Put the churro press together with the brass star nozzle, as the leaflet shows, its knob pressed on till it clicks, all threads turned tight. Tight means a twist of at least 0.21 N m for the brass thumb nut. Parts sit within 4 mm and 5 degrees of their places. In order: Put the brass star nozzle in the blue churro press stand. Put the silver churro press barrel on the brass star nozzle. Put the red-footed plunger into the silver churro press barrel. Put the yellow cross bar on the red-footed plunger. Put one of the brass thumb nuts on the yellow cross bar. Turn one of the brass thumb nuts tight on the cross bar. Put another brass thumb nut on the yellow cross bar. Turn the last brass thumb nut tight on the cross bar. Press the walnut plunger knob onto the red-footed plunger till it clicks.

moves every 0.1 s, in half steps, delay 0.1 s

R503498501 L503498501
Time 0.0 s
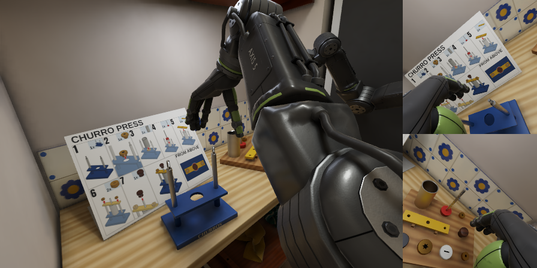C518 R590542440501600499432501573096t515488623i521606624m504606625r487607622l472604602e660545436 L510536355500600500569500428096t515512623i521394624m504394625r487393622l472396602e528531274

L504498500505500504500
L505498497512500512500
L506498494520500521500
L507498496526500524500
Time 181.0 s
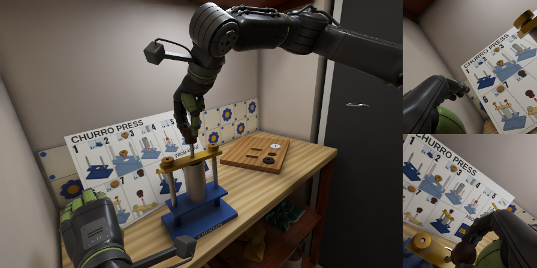C518 R494536359500600502450498586029t516523624i525567625m507567626r489543556l478542551e569487382 L448573325455565562538576448096t515512623i521394624m504394625r487393622l472396602e532597248

R503524501499500498500
R503528501e492524507
Rt503537486
hold
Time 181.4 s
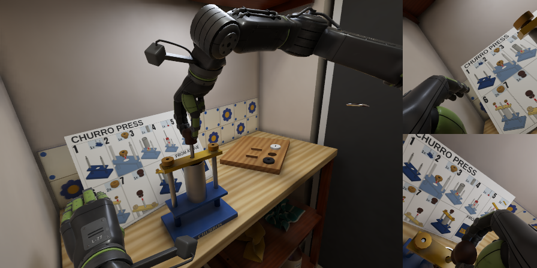C518 R494537359500600502450498587029t516523624i525567625m507567626r489543556l478542551e568488383 L448573324455564562538576448096t515512623i521394624m504394625r487393622l472396602e532597248

R503528501
hold
R503526501t502528491i497486496m498485494
R503512501t500510498i499495499m499495498
R503500501t500499500i500501500m501501500
R503498501t500497500i500503500m501503500
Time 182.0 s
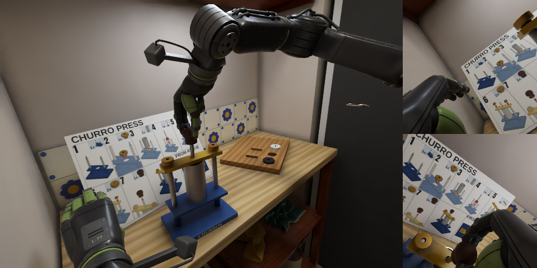C518 R494537359500600502450499587030t516522624i524567625m506567625r489543556l478542551e568489383 L448573324455564562538576448096t515512623i521394624m504394625r487393622l472396602e532598248

R504498500t500496500i500505500m501505500
R506496499t500486500i500517500m500517500r500498504l501498503
R504490500t500482500i500520500m499520500r500499504l500499503
R503468501t500488500i499514500m499514500r500498507l501498505
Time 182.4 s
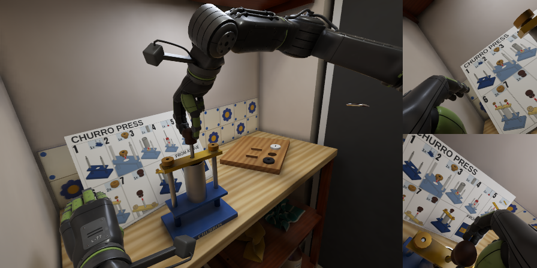C518 R494537359501600502450499586045t516515625i525575626m508576626r490542557l478541552e568488383 L447573325455565562538576448096t515512623i521394624m504394625r487393622l472396602e532598248

R505444502l500499503
R525428511t499500500r500500504l500500503
R547430522r500500502l500500502
R571454536r500500502e556474542
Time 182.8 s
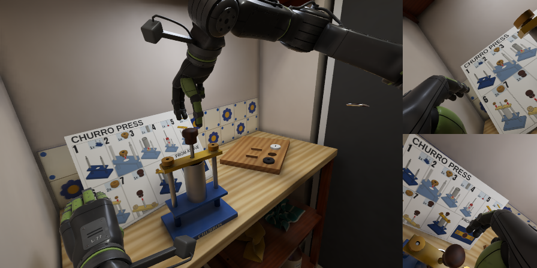C518 R495527360501600502450499586071t515504625i524589626m507590626r490540564l478540557e570484382 L447573325455565562538576448096t515512623i521394624m504394625r487393622l472396602e532598248

R585480546l501500501e570480555
R592492549r500500501l501500501e584474552
R587494545e583478545
R570494534e565490535
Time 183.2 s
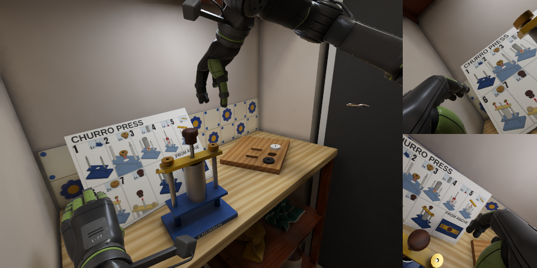C518 R512521369501600502450499586071t515504625i524589626m507590626r490540565l478539559e586479393 L448573325455565562538576448096t515512623i521394624m504394625r487393622l472396602e532598248

R550496525l500500501
R527498512
hold
hold
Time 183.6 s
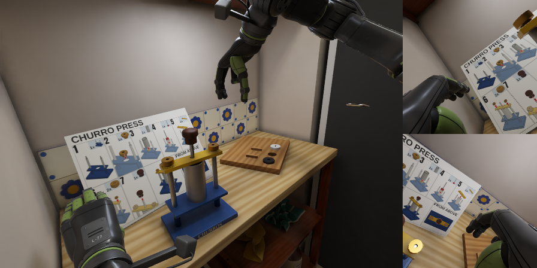C518 R523520375501600502450499586071t515504625i524589626m507590626r490540566l478539560e596478399 L448573325455565562538576448096t515512623i521394624m504394625r487393622l472396602e532598248

hold
hold
hold
hold
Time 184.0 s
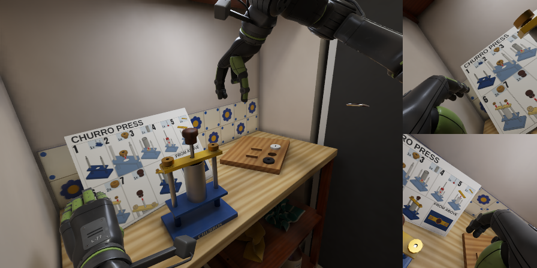C518 R523520375501600502450499586071t515504625i524589626m507590626r490540566l478539560e596478399 L447573325455565562538576448096t515512623i521394624m504394625r487393622l472396602e532598248

hold
hold
hold
hold
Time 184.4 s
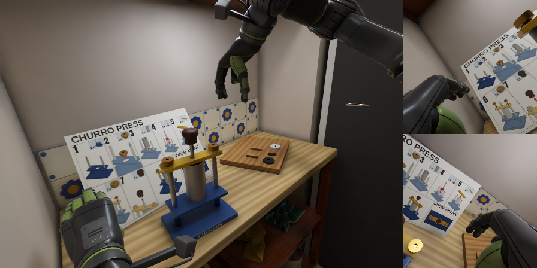C518 R523520375501600502450499586071t515504625i524589626m507590626r490540566l478539560e596478399 L448573325455565562538576448096t515512623i521394624m504394625r487393622l472396602e532598248

hold
hold
hold
hold
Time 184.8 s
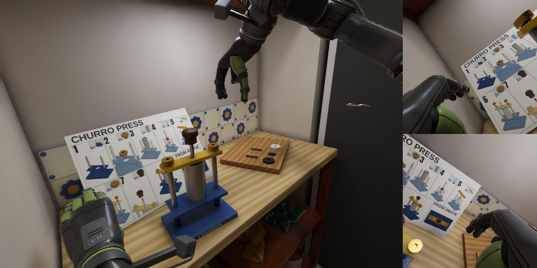C518 R523520375501600502450499586071t515504625i524589626m507590626r490540566l478539560e596478399 L447573325455565562538576448096t515512623i521394624m504394625r487393622l472396602e532598248

done
